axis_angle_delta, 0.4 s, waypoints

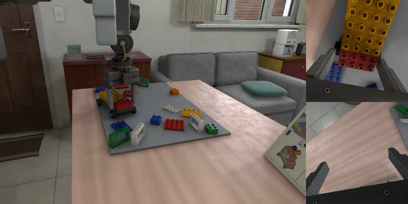R 456 -75 1162, 0 0 -100, 0 100 0, 110. L 397 327 889, 0 0 -100, 82 57 0, 76. Base. Camera 510 -375 1184, -1 92 -38, 100 2 2

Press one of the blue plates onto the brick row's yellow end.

right position: 0.0 0.0 -0.1
left position: 0.2 -1.0 3.2; rotation: -0.01 0.00 -1.00 10.3
base: 0.0 0.0 0.0
